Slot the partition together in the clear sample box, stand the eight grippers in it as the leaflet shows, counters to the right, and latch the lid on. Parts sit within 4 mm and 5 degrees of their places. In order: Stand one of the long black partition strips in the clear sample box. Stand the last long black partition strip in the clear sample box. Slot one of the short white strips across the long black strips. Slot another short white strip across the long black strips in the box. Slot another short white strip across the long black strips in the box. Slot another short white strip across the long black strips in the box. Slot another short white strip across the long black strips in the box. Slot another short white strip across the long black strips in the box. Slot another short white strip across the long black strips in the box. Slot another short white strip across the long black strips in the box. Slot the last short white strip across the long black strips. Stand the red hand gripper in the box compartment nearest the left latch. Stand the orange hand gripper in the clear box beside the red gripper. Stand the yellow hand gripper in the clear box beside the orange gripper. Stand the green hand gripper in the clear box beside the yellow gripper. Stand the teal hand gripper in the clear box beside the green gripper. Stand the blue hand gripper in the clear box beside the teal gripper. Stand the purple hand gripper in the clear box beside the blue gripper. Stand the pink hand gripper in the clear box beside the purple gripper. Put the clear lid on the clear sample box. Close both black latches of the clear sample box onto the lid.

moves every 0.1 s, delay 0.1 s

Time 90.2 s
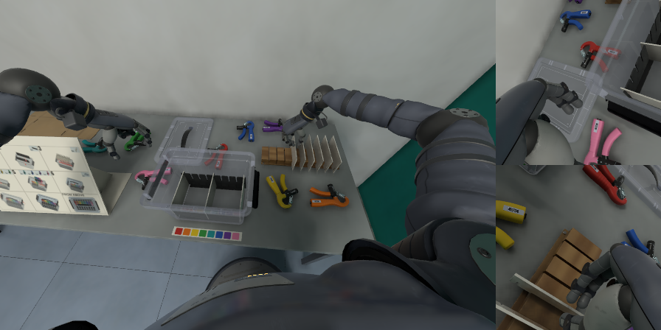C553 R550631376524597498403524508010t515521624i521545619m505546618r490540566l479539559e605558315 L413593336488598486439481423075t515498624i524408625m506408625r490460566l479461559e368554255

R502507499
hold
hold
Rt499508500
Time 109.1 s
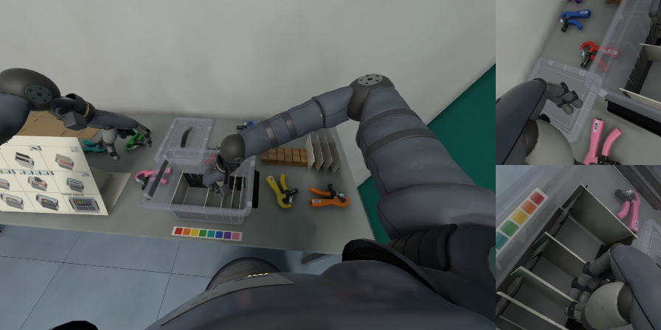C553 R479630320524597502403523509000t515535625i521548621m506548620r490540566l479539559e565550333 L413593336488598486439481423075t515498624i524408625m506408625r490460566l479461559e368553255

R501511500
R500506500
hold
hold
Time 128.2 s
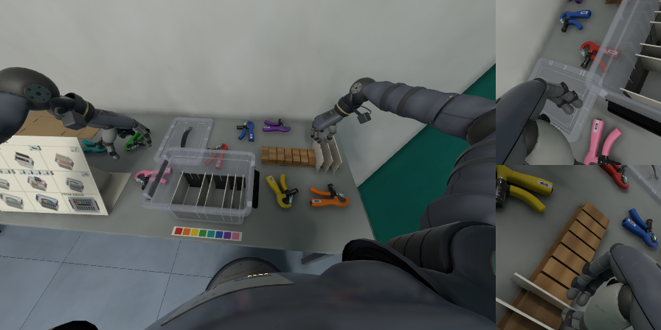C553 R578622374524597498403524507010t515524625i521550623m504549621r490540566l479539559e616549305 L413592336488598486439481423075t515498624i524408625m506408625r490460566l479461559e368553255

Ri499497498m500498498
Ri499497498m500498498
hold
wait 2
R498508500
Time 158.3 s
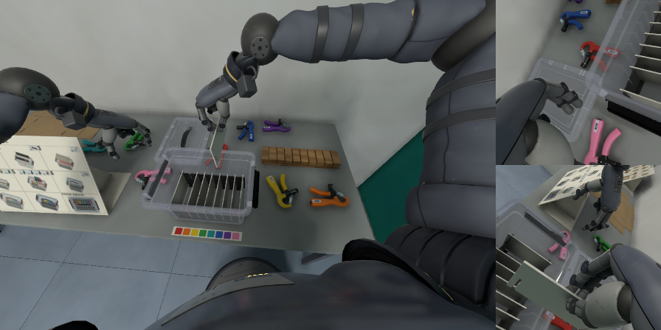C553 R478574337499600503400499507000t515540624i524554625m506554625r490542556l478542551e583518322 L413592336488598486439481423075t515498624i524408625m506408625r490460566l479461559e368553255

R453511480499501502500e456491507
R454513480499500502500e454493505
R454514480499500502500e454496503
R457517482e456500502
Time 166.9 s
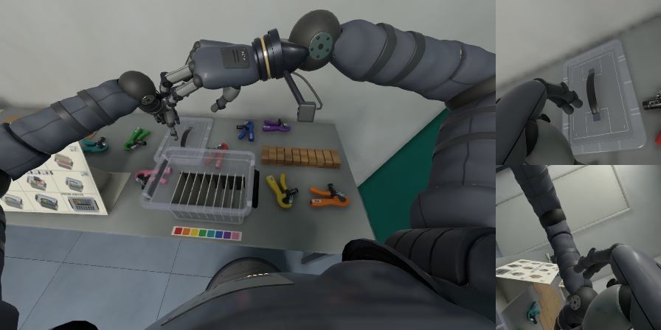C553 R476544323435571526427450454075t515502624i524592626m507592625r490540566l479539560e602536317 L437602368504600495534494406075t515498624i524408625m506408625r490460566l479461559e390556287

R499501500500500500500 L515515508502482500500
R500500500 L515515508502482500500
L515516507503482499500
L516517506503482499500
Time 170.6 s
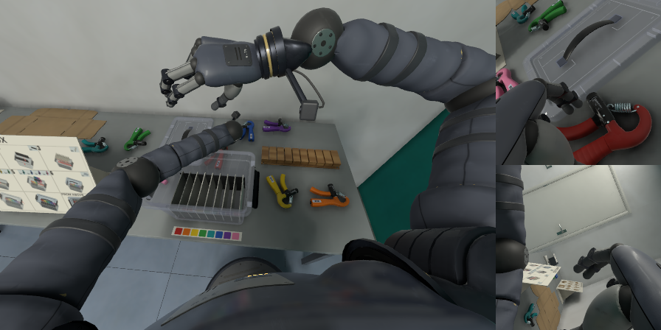C553 R476544323435571526427450454075t515502624i524592626m507592625r490540566l479539560e602536317 L465640375503599514597500475075t515498624i524408625m506408625r490460566l479461559e436577302

L501479499
L500485499499501500500
L499492499
hold
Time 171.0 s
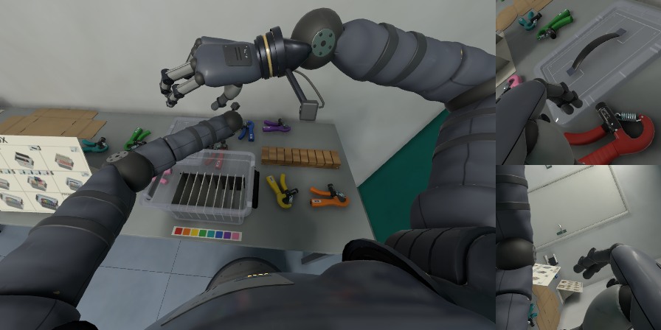C553 R476544323435571526427450454075t515502624i524592626m507592625r490540566l479539560e602536317 L465633375504599514597500475075t515498624i524408625m506408625r490460566l479461559e434575302

hold
hold
L501509501
L501518501
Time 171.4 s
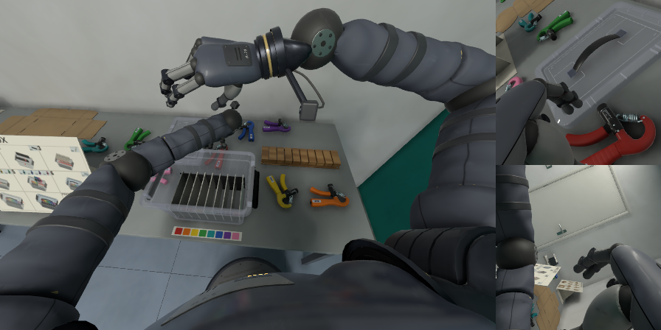C553 R476544323435571526427450454075t515502624i524592626m507592625r490540566l479539560e602536317 L465632375504599514597500475075t515498624i524408625m506408625r490460566l479461559e434574303

L500525500
L500527500500499500500
L500525500e509507498
L500521500
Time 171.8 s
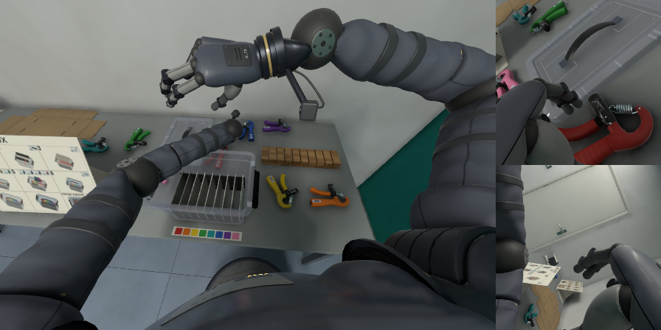C553 R476544323435571526427450454075t515502624i524592626m507592625r490540566l479539560e602536317 L465643375503599513597500475075t515498624i524408625m506408625r490460566l479461559e437579301

L499516500
L500512499
L500506499
hold
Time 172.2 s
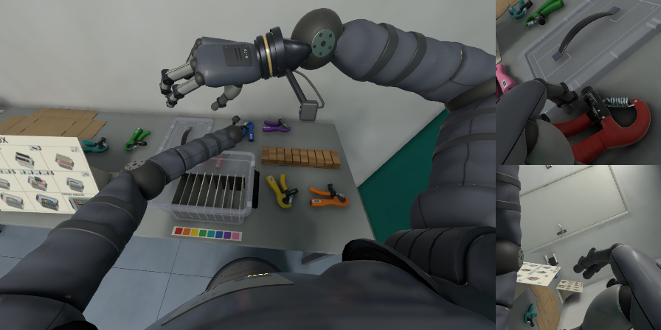C553 R476544323435571526427450454075t515502624i524592626m507592625r490540566l479539560e602536318 L465648376503599514597500475075t515498624i524408625m506408625r490460566l479461559e440581301

hold
hold
L500499498
L500492499
L500482501501500500500
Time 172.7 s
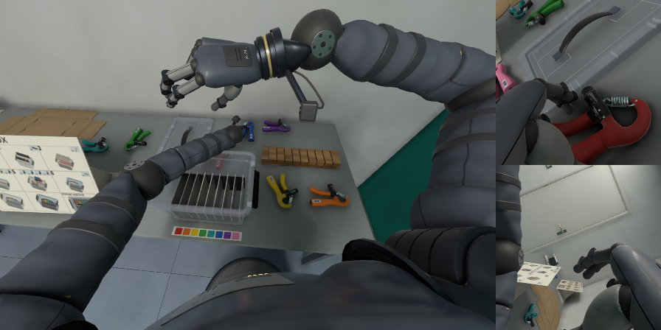C553 R476544323435571526427450454075t515502624i524592626m507592625r490540566l479539560e602536317 L465647375503599514597500475075t515498624i524408625m506408625r490460566l479461559e439581301

L500475501
L500473500500501499500
L499474499
L499480499
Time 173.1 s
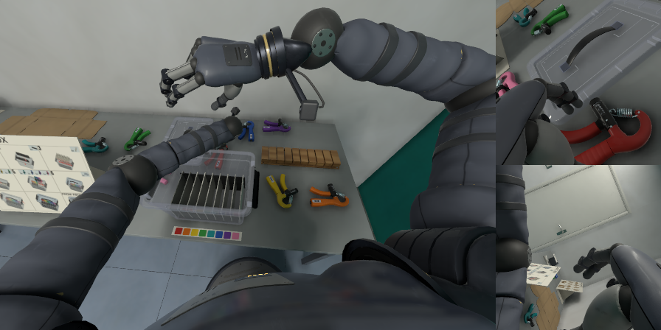C553 R476544323435571526427450454075t515502624i524592626m507592625r490540566l479539560e602536317 L465636376504599514597500475075t515498624i524408625m506408625r490460566l479461559e435576302

L500486499499499501500
L501493499
L501497499
hold
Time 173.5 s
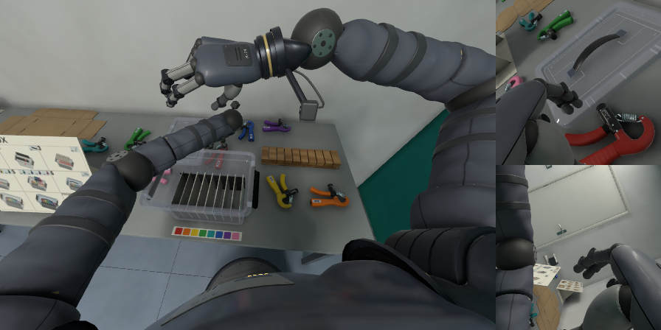C553 R476544323435571526427450454075t515502624i524592626m507592625r490540566l479539560e602536317 L465632375503599514597500475075t515498624i524408625m506408625r490460566l479461559e435575303

hold
L499509500
L499518500
L500525500e505508497
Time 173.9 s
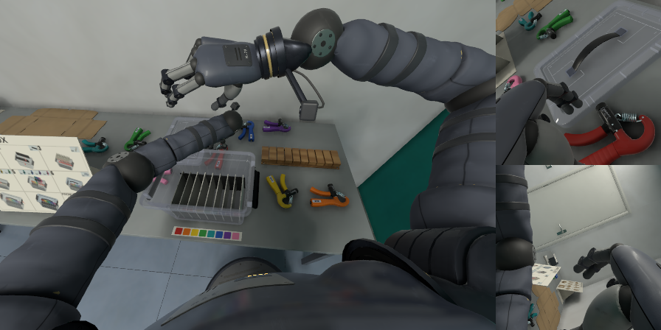C553 R476544323435571526427450454075t515502624i524592626m507592625r490540566l479539560e602536317 L465635375503599514597500475075t515498624i524408625m506408625r490460566l479461559e435575303

L500527500500501499500e504508497
L500524500
L500521499
L500516499
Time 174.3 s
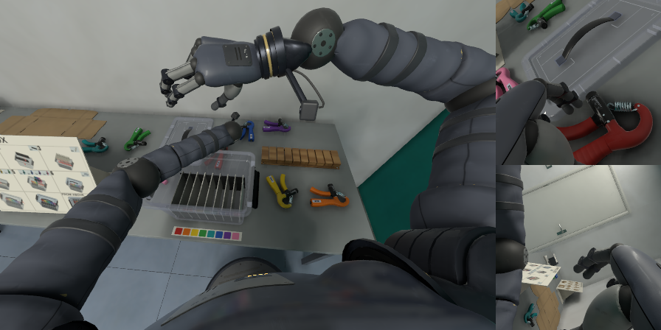C553 R476544323435571526427450454075t515502624i524592626m507592625r490540566l479539560e602536317 L465647375504599513597499475075t515498624i524408625m506408625r490460566l479461559e438580301

L499511500
L500506500
hold
hold
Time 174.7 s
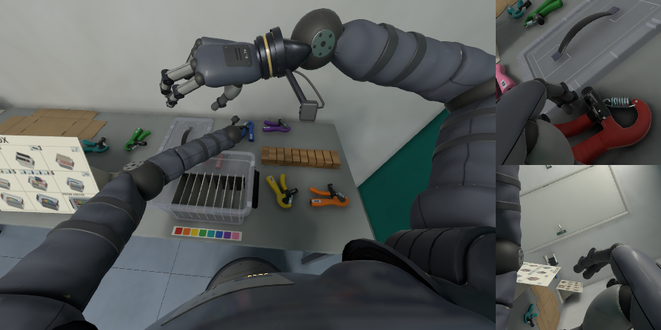C553 R476544323435571527427450454075t515502624i524592626m507592625r490540566l479539560e602536318 L465648376504599514597499475075t515498624i524408625m506408625r490460566l479461559e439581301

hold
L500499499
L500491499
L500482500500500500500
L499476501501500500500
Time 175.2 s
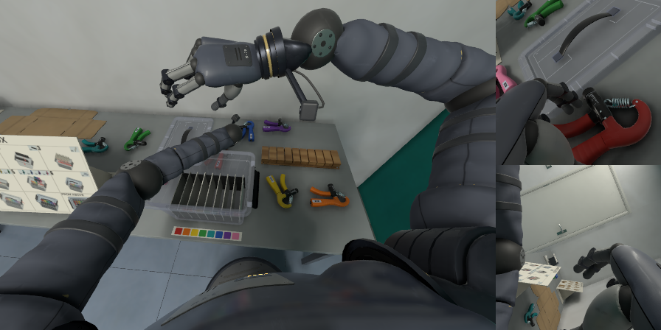C553 R476544323435571526427450454075t515502624i524592626m507592625r490540566l479539560e602536317 L465646375504599514597499475075t515498624i524408625m506408625r490460566l479461559e438581300

L499474500
L500474499500499500500
L500479499499499500500
L500485499e496490503
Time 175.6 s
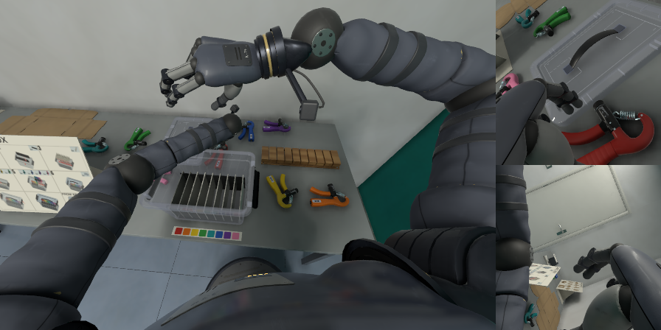C553 R476544323435571526427450454075t515502624i524592626m507592625r490540566l479539560e602536317 L465635375504599514597500475075t515498624i524408625m506408625r490460566l479461559e435577302

L500493499
hold
L500500500500501500500
hold
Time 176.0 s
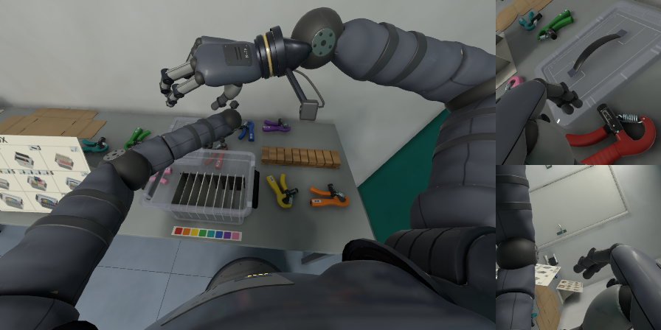C553 R476544323435571526427450454075t515502624i524592626m507592625r490540566l479539560e602536317 L465632375504599514597499475075t515498624i524408625m506408625r490460566l479461559e434574303

hold
L501509500
L501518499
L501524499500500501500
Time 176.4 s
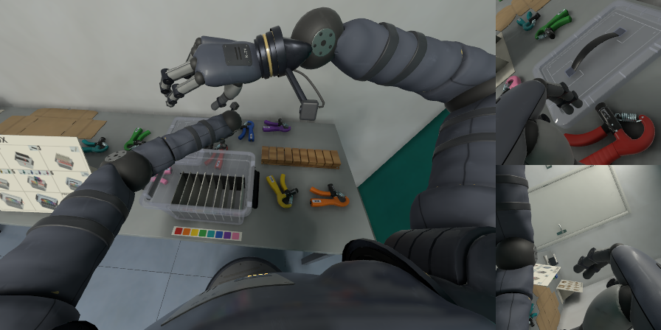C553 R476544323435571526427450454075t515502624i524592626m507592625r490540566l479539560e602536317 L465636375504599514597499474075t515498624i524408625m506408625r490460566l479461559e435576302

L500526500
L501525500
L500521500
L500516500500500500500
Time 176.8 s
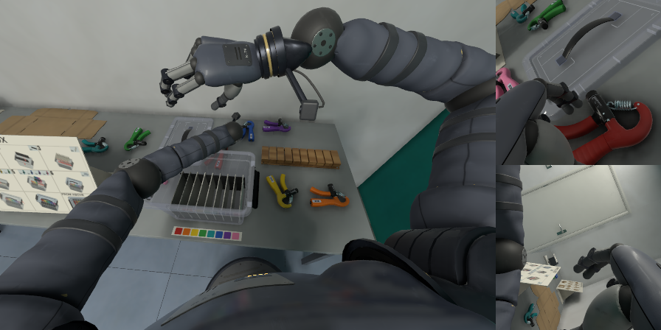C553 R476544323435571526427450454075t515502624i524592626m507592625r490540566l479539560e602536317 L465645375503599514597500475075t515498624i524408625m506408625r490460566l479461559e438580301

L500512500
L500506500
hold
hold
